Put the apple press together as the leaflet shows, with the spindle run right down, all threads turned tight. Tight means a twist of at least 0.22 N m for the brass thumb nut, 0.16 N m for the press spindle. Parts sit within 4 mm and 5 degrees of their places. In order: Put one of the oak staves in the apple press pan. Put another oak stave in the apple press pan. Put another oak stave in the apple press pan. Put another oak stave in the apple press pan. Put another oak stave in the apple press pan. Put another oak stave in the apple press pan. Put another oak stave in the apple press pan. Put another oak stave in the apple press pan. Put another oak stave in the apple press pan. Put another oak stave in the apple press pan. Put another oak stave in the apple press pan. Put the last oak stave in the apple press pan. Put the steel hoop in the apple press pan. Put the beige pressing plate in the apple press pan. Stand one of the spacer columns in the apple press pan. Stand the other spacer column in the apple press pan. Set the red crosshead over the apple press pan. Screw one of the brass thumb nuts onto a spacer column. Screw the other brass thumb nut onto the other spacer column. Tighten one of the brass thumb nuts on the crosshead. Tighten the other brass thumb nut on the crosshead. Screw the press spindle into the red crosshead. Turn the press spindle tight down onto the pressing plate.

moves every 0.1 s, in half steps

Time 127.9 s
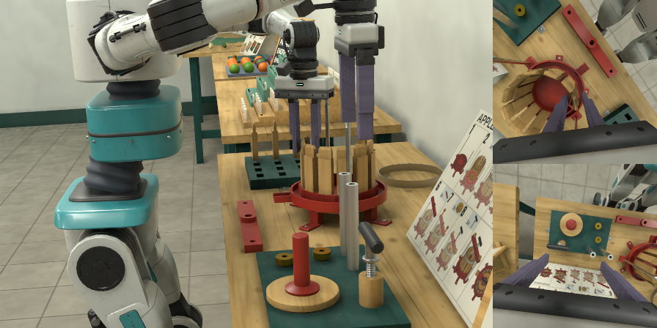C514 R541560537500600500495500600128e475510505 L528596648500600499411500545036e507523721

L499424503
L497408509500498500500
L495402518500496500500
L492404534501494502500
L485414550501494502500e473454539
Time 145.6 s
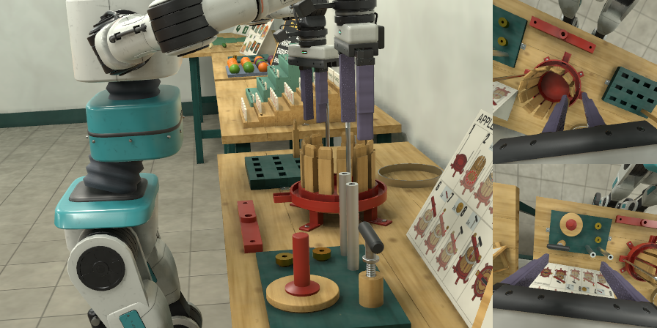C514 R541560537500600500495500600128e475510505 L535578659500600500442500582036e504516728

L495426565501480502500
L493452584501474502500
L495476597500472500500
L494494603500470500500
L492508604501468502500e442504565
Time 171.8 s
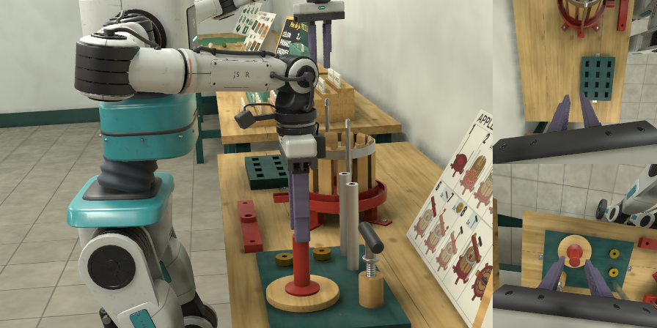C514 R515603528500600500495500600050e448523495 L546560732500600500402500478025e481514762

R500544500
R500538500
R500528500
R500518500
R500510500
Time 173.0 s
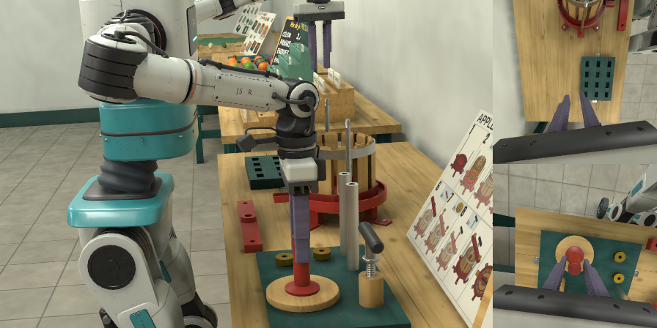C514 R515611528500600500495500600041e450524495 L546560732500600500402500478025e481514762

R500500500500500500460
R500500500
R500494500
R500480500
R500460514
R497444538
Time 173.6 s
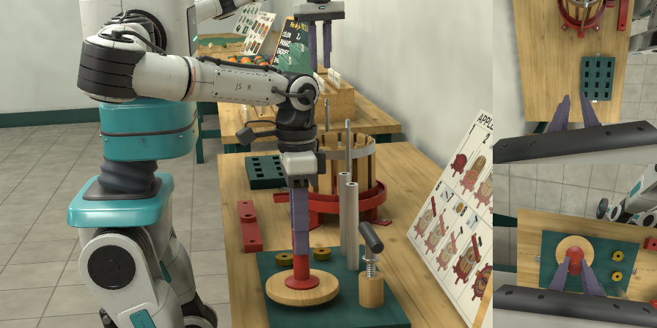C514 R515608528500600500495500600027e449524495 L546560732500600500402500478025e481514762

R494434559
R493434572
R492436582
R491438588e554478510 Le502500499
R489438589e563472516
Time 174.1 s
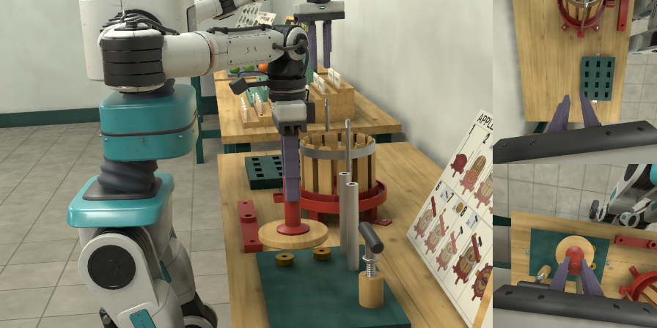C514 R513590549500600500495500600027e459521497 L546560732500600500402500478025e481514762

R491436588e568466520 Le496494501
R491438588e575464530
R496438589e579454539
R501442593
R509446597
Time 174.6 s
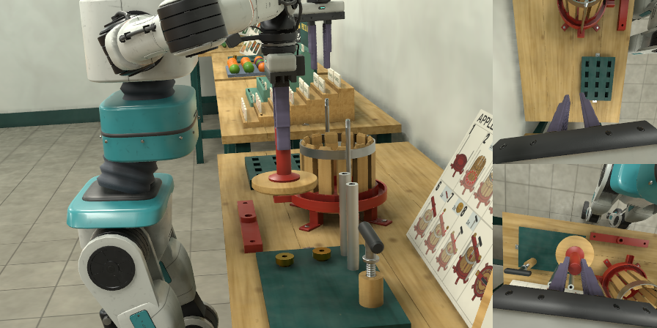C514 R511574571500600499495501600027e481509506 L546560732500600500402500478025e481513762

R516452597
R524458597
R531464597
R538472597e563466588
R547478596e557474589
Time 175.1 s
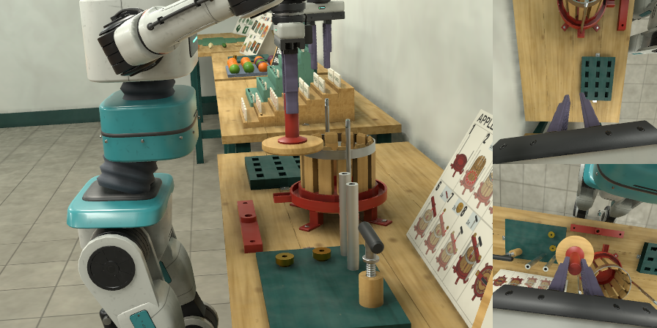C514 R519562601500600499495501600027e502498528 L546560732500600500402500478025e481513762

R555486593502498499500e550482589
R560494590e543490589
R563498588
R562498583
R558500577
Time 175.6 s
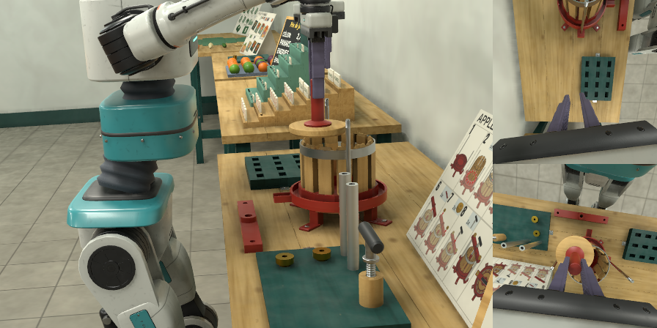C514 R535560626499600499494500600027e514496554 L546560732500600500402500478025e480513762

R553506568
R548514562
R536520543
R519524518
R508522502e502506503
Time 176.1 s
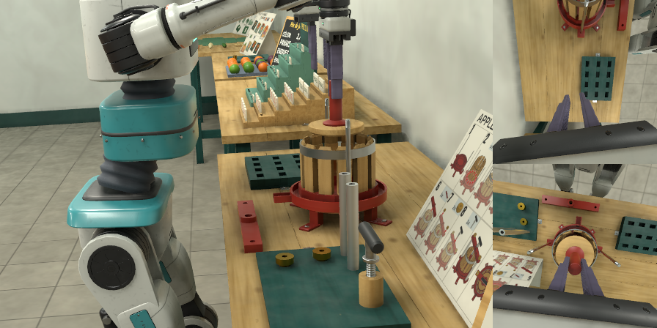C514 R545565640500600500494500600027e518500570 L546560732500600500402500478025e480513762

Re500498500
hold
hold
hold
R500508500
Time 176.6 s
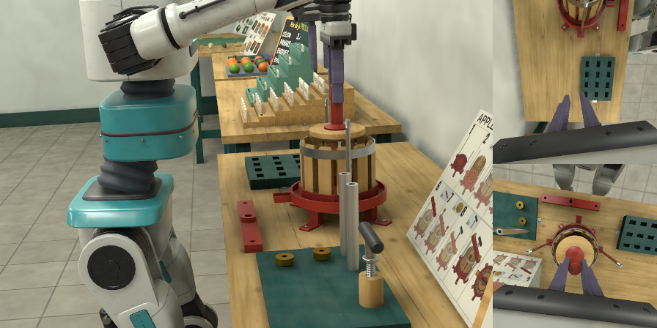C514 R545566640500600500494500600027e518500570 L546560732500600500402500478025e480513762

R498522501498500501500
R497542499
R500558500
R500570500
R500574500e507534500
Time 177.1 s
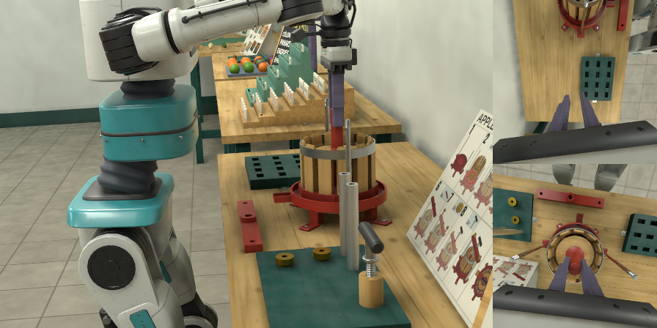C514 R545582640499600499494501600027e520507570 L546560732500600500402500478025e480513762

R500568500e506530501
R499558498e505528504
R499546498e503522501
R498534501e502518499
R500528500e502516503
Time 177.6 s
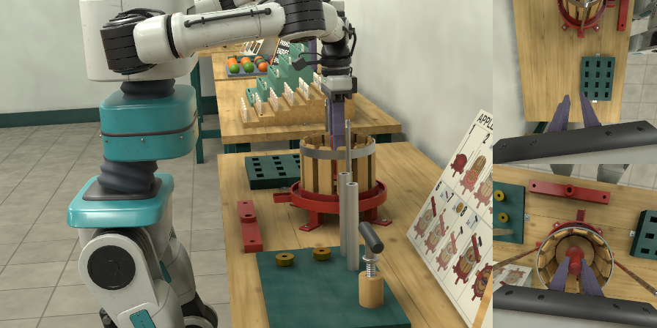C514 R545596640500600499494501600027e521514570 L546560732500600500402500478025e480513762

R500528500e501514502
R500522500e501512502
R500516500e501510502
R500508500e500504500
Re500500500
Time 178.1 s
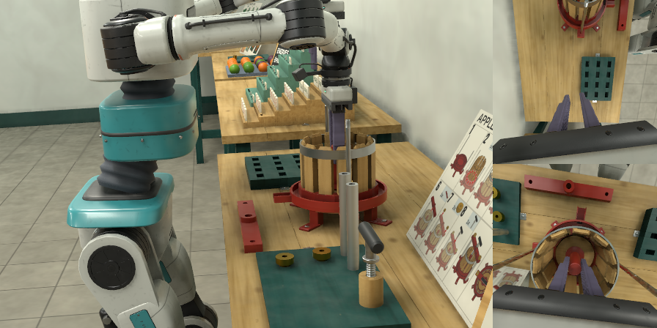C514 R545601640500600500494500600027e521517571 L546560732500600500402500478025e480513762

R500500500
hold
R500502500500500500522
hold
hold
hold
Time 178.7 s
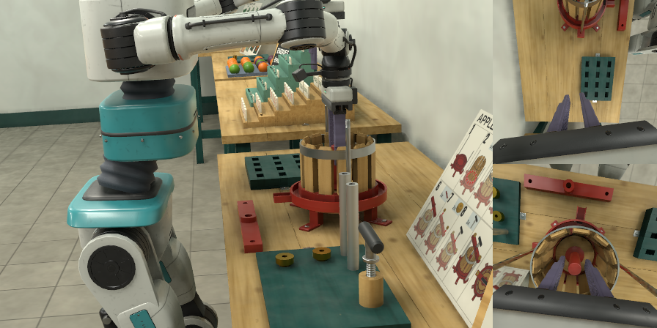C514 R545601640500600500494500600049e521517571 L546560732500600500402500478025e480513762

R499498498
R499490498
R500478500
R500458500
R500440500
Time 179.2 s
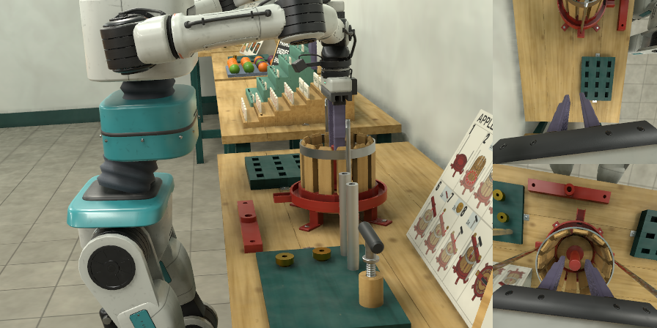C514 R545594640500600500494500600049e521515570 L546560732500600500402500478025e480513762

R500434500e494460499
R498436501
R500452500
R500472500
R500488500
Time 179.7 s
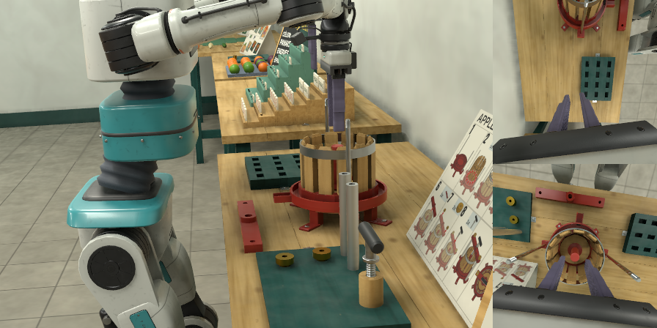C514 R545581640500600500494500600049e520507570 L546560732500600500402500478025e480513762

hold
R500500500
hold
B499500501
B496500510
B490500526
L497500502 B484499543
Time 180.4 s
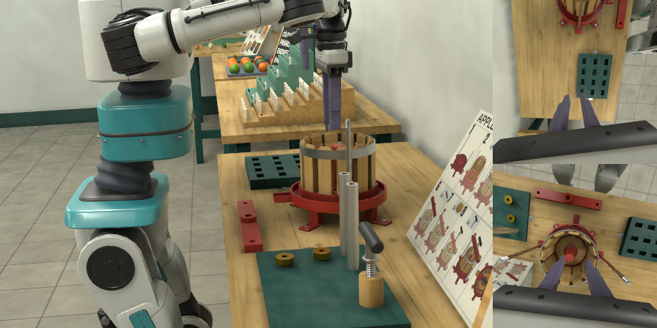C514 R542582646499600500489500599049e520507573 L538560737500600500404500473025e474513764

R498498504 L493500504 B478499555
B476499561
R498500501 B476499562
B478499556
B482499545
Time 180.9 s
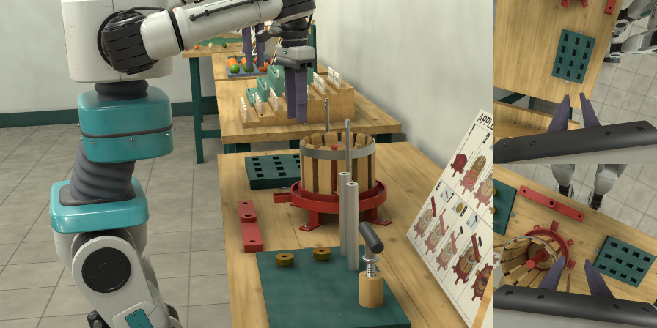C514 R525581668500600499469501595049e519507593 L502560756500600500411500454025e431513769

B489499529
L504500499 B496500512
R505502497 L506500498
hold
hold
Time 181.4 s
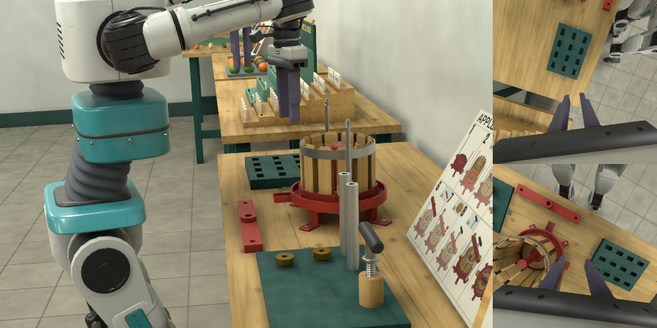C514 R521582672500600499464501593049e518507598 L493560760500600500414500449025e421513768

hold
hold
hold
R502498489500496500491
R506496472500490500500
R511494447500482500500
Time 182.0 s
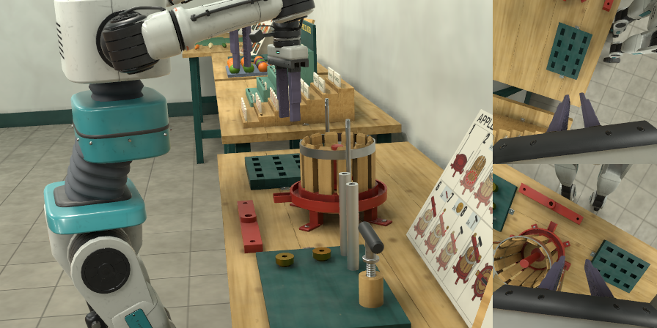C514 R521581669500600499460500592049e519507595 L493560760500600500414500449025e421513768

R515492425500476500500
R520488410500470500500
R521488402498466501500e504494404
R522488399498466501500e496494404
R519488399498466501500e491500403
